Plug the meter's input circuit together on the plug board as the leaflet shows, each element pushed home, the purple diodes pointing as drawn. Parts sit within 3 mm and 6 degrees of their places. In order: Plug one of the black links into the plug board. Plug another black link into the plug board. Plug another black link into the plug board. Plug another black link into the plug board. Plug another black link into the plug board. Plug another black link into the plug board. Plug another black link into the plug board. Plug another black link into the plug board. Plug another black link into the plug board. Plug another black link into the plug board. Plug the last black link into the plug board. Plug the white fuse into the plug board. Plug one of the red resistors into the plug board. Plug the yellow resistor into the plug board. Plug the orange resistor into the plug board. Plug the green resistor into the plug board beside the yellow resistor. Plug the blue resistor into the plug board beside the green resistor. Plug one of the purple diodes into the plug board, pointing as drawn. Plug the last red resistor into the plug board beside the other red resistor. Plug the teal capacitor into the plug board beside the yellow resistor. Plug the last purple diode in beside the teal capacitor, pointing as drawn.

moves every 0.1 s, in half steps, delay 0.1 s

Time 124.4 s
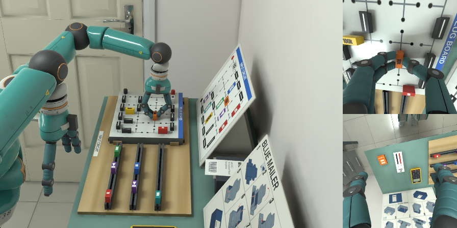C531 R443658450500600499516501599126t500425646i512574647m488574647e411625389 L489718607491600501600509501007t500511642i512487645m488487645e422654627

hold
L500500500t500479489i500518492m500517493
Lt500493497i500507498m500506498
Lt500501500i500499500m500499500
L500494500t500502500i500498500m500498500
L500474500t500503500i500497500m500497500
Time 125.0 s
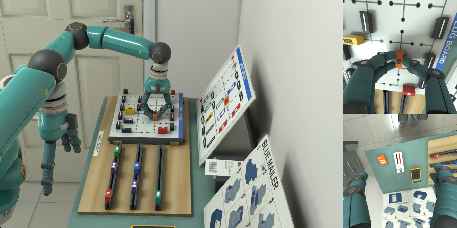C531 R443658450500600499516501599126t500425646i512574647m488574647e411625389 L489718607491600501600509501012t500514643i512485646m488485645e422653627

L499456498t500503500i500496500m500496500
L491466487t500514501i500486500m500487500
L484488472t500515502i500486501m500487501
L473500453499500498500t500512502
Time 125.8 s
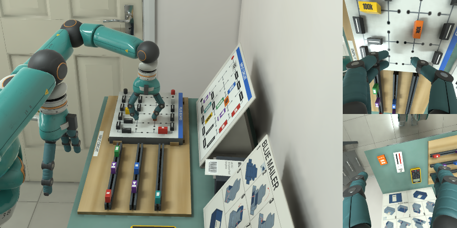C531 R443658450500600499516501599126t500425646i512574647m488574647e411625389 L479711590494600501600506500044t500531645i512470647m488470647e419652628

L454500418498500497500m500499500
L454500418498500497500
L454500415498502497500
L455504420
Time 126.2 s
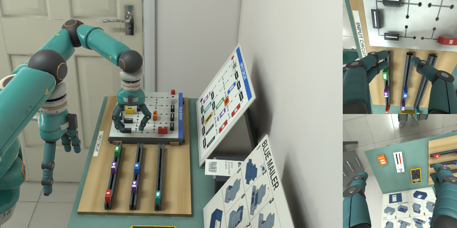C531 R443658450500600499516501599126t500425646i512574647m488574647e411625389 L468711569498600501600502500045t500532645i512469647m488469646e421651627

L459508426499500498500e532496483
L468512442498500497500e526494482
L476514458
L488510479
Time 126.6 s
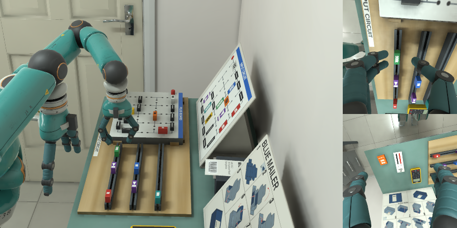C531 R443658450500600499516501599126t500425646i512574647m488574647e411625389 L460713556500600500600500499045t500532645i512469647m488469646e427651623

L495502493
L500500500500500500500
hold
L500502500t500496500i500504500m500504500
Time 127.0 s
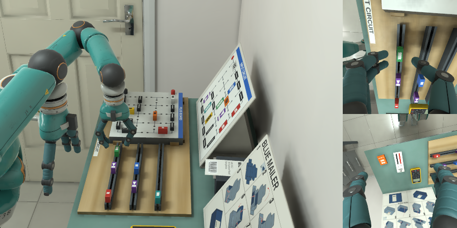C531 R443658450500600499516501599126t500425646i512574647m488574647e411625389 L460714555500600500600500499045t500532645i512469647m488469646e428651623

L500516500t500489500i500512500m500512500
L500528500t500489500i500512500
L500528500t500489500i500512500m500512500
L500518500t500489500i500511500m500512500
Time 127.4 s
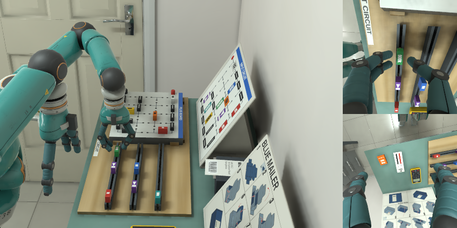C531 R443658450500600499516501599126t500425646i512574647m488574647e411625389 L460718555500600500600500499025t500522645i512480647m488479647e428651623

L500508500t500496499i500504499m500503499
L500502500t500485494i500512495m500512495
Lt500498499i500502499m500502499
L500498500t500487495i500511497m500511497
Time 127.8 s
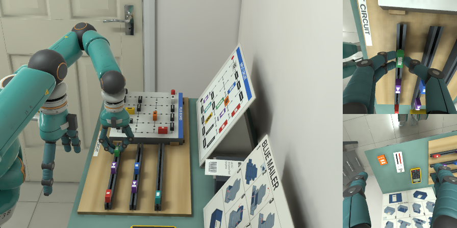C531 R443658450500600499516501599126t500425646i512574647m488574647e411625389 L460719555500600500600500499010t500514644i512487646m488487645e428652623

L500488500t500476488i500520492m500520492
L500474500500498500500t500469481i500526487m500526487
L501454502500490500500t500470482
L501440502500480500500t500472483i500524488m500524488
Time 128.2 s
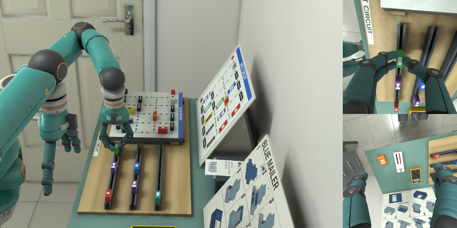C531 R443658450500600499516501599126t500425646i512574647m488574647e411625389 L460714555500600500600500503007t500512644i512488646m488488646e427651623

L503446508501472502500t500473484
L505462518499466503500m500523489
L510482532498464501500t500474485i500523489
L516494545498464501500
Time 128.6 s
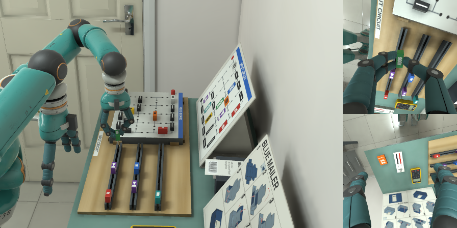C531 R443658450500600499516501599126t500425646i512574647m488574647e411625389 L461705559499600499596501527007t500512644i512488646m488488646e424649624

L519500552499464503500
L520502554501464502500
L518500555501464502500
L520500557500464500500
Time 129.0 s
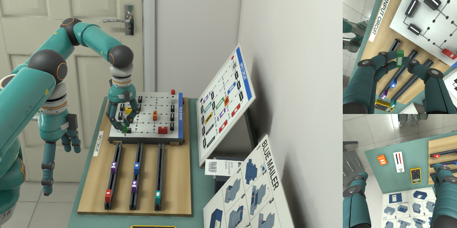C531 R443658450500600499516501599126t500425646i512574647m488574647e411625389 L465705570498600499587502549007t500512644i512488646m488488646e419650627

L520500557500466500500
L521500556498466501500
L521500556498464501500
L520500557500464500500
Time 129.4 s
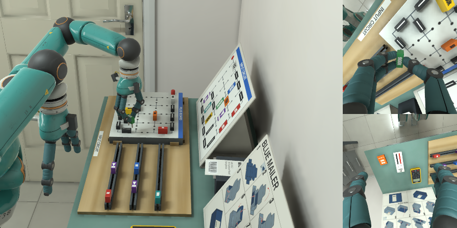C531 R443658450500600499516501599126t500425646i512574647m488574647e411625389 L470705584498600497568504573007t500512644i512488646m488488646e411650630

L518500555500466500500
L520500557498464501500
L521500556498464501500
L520500554500466500500
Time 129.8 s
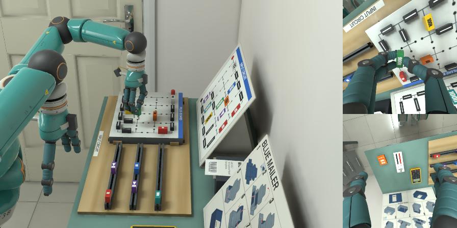C531 R443658450500600499516501599126t500425646i512574647m488574647e411625389 L473705595498600496548505587007t500512644i512488646m488488646e408650631

L518500555500464500500
L520500557500464500500
L518502555500464500500
L518504551498466501500
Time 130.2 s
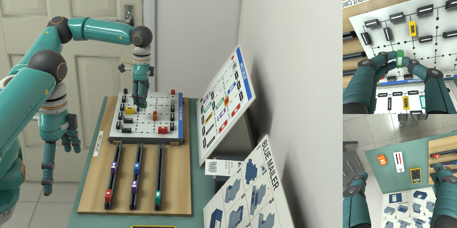C531 R443658450500600499516501599126t500425646i512574647m488574647e411625389 L478705607499600495523505597007t500512644i512488646m488488646e407650631

L514506539497470499500
L509508528499474498500
L503504515502486499500t500475486
hold
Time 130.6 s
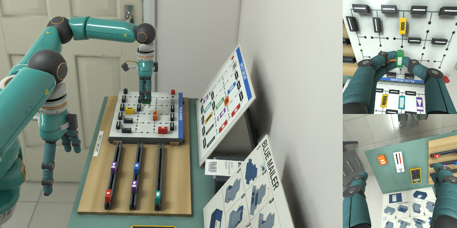C531 R443658450500600499516501599126t500425646i512574647m488574647e411625389 L480706615500600494501506600007t500512644i512488646m488488646e407650631

L502500499
L502500499500500500500
L500504500
L501518497501500502500
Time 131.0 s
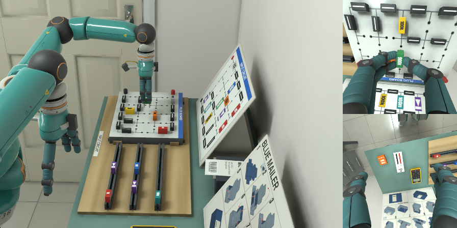C531 R443658450500600499516501599126t500425646i512574647m488574647e411625389 L481707615500600494501506600007t500513644i512488646m488488646e407650631

L501530497505498504500
L502530499
L502526499
L500526500
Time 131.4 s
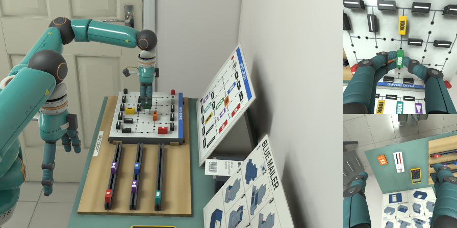C531 R443658450500600499516501599126t500425646i512574647m488574647e411625389 L481712615498600496500504600007t500513644i512488646m488488646e408651631

L500528500
L500530500
L500534500
L500532500
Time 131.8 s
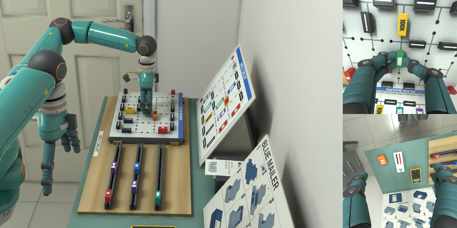C531 R443658450500600499516501599126t500425646i512574647m488574647e411625389 L481717615499600496500504600007t500512644i512488646m488488646e408651631

L500530500t500473484
L500512500
L500500500t500472483i500524488m500524488
L500498500
